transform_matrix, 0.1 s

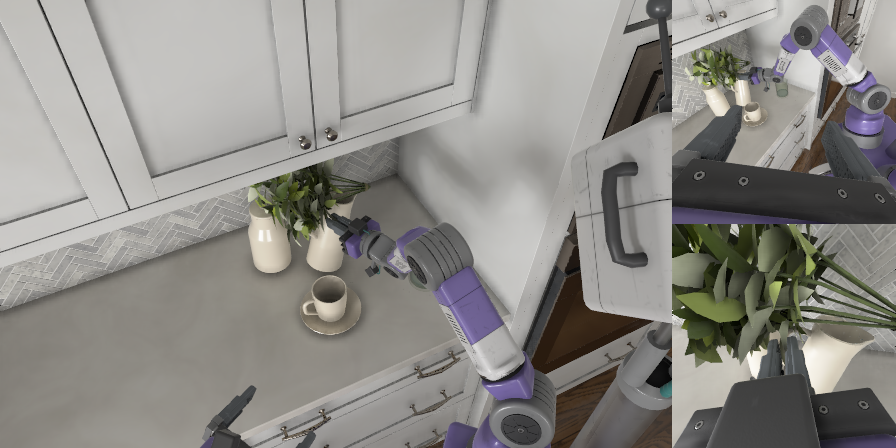R 539 -538 255, 89 -43 -15, -42 -90 9, 9. L 378 86 537, -13 -92 -36, -94 23 -25, 94. Camera 151 367 1304, 26 -63 -73, -94 -35 -4
right matrix: 0.175 -0.417 0.892 0.539 0.013 -0.905 -0.425 -0.538 0.985 0.086 -0.153 0.255; gripper: 0.009
left matrix: -0.311 -0.942 -0.128 0.378 -0.311 0.228 -0.923 0.086 0.898 -0.248 -0.364 0.537; gripper: 0.094

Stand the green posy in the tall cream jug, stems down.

right matrix: 0.153 -0.432 0.889 0.542 0.018 -0.898 -0.440 -0.530 0.988 0.083 -0.130 0.255; gripper: 0.000
left matrix: -0.312 -0.942 -0.128 0.378 -0.311 0.228 -0.923 0.085 0.898 -0.248 -0.364 0.537
